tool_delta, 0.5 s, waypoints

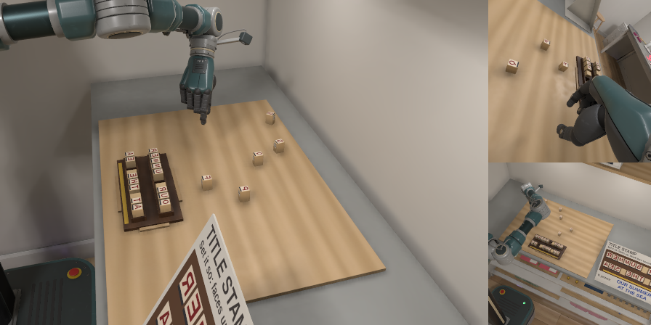R -89 541 967, -2 100 0, -11 -1 -99, 21, tips 15 22 125, 15 72 126, 7 43 74, -10 40 66, -21 39 60. Base. Camera 643, 1 58 82, 100 -1 0

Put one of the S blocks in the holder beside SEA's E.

R608405500505515405501t500500500i500500500m500500500r500500500l500500500 B500500500
